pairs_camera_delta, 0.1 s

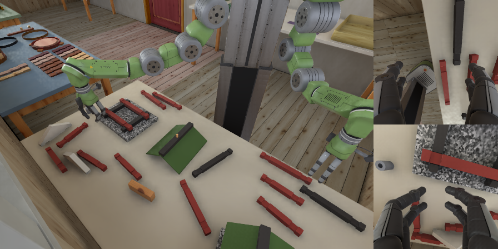R -445 -42 1010, 0 71 70, 91 29 -30, 38, tips 18 -27 147, 18 27 147, -18 27 147, -18 -27 147. L 516 151 773, -1 71 70, -77 44 -46, 126, tips 18 74 147, 18 -74 147, -18 -74 147, -18 74 147. Base. Camera 756, 0 -72 -70

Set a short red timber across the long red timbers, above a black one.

R: position x=-7 y=+10 z=+3 rotation rx=-0.4 ry=+2.2 rz=+3.0 grip=-1 thumb thumb_x=+0 thumb_y=+0 thumb_z=+0 index index_x=+0 index_y=+0 index_z=+0 middle middle_x=+0 middle_y=+0 middle_z=+0 ring ring_x=+0 ring_y=-1 ring_z=+0 | L: position x=+0 y=+0 z=+0 | base forward=+0 left=+0 turn_left=+0.0
